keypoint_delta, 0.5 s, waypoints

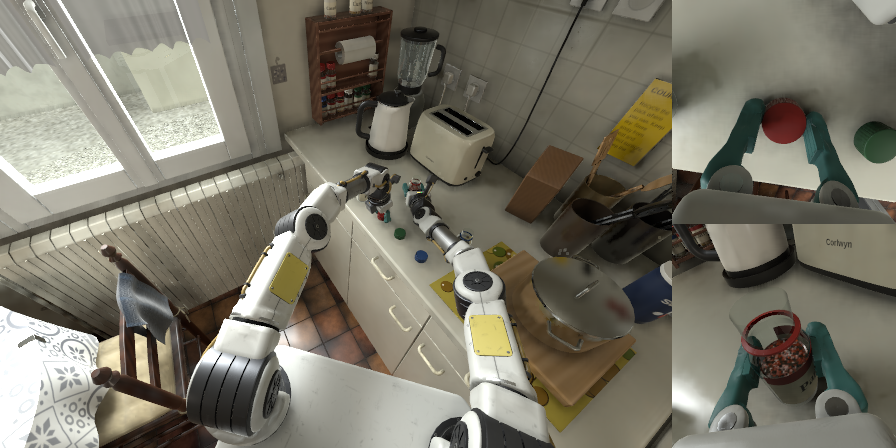R 270 654 730, 0 21 98, 100 0 0, 38. L 155 679 625, 25 96 15, 51 0 -86, 33. Camera 695, 0 76 65, 100 0 0

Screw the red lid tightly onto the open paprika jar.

R501499499509500500489500500 L499499498483501529517500471
